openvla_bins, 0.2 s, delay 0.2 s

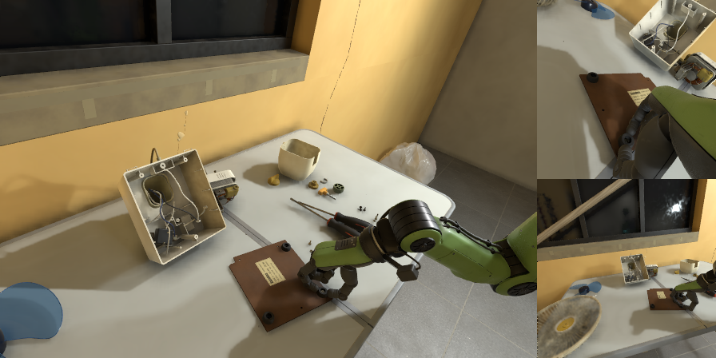R 103 223 617, -18 88 45, -94 -29 20, 7, tips 18 31 106, 18 62 108, 6 43 71, -10 40 63. Camera 1211, 15 -82 -55

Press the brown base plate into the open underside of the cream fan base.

128 122 124 128 128 128 0 128 128 128 128 128 128 128 128 127 128 128 127
